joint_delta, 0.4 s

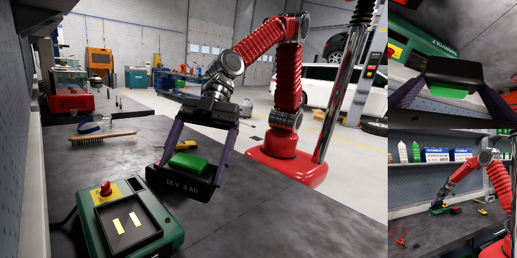R joints -9 20 98 35 26 -47, 721 177 146, 58 34 -74, -50 87 1, 110. Camera 937 452 358, -59 -74 -32, -80 60 7

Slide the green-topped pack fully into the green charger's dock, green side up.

R486545433318467762482
